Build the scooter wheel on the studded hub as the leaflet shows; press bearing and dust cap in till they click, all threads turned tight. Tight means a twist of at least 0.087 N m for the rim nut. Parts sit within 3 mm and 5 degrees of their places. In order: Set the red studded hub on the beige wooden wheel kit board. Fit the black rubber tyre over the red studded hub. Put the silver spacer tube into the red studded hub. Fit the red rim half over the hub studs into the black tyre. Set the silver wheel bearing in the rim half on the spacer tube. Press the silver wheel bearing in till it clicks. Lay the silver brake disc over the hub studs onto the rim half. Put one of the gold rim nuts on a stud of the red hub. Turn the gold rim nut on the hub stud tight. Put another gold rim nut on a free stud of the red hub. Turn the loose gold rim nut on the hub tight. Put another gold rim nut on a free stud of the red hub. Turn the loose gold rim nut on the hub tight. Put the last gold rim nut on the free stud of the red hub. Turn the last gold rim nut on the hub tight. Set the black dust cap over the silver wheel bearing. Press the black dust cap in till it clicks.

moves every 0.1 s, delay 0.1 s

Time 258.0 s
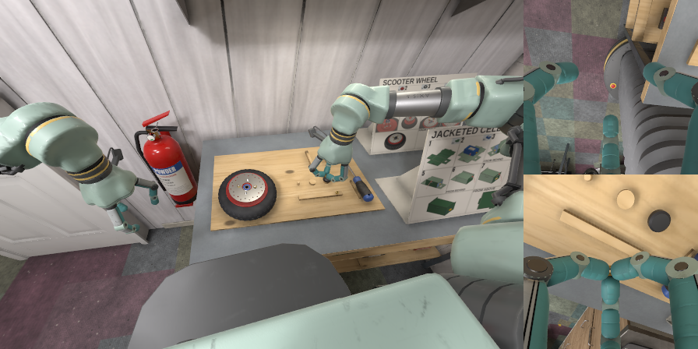C549 R550611346500600501597500526004t500489632i508504633m490505632e609534317 L422602309500600501570500571070t500543647i537479647m463479647e366543266 E487549

R429498513500474500500
R425498510500478500500
R425499506500478500500
R426499502500479501500
R426499498500479501500
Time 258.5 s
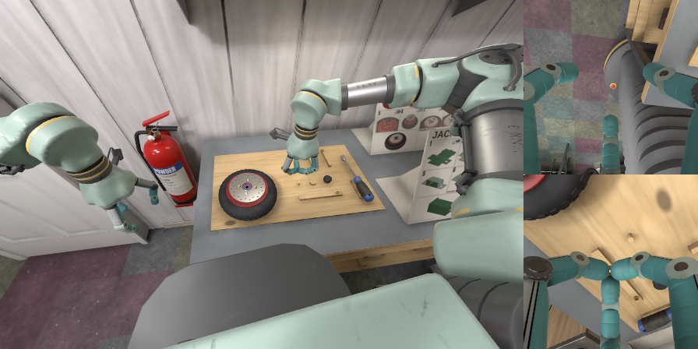C549 R524611351501600500582499557004t500489632i508504633m490505632e586532331 L422603309500600500570500571070t500543647i537479647m463479647e366543266 E487549

R426498495500479501500
R427500493500479501500
R433505493500478501500
R443510493500479501500
R462510495500485500500
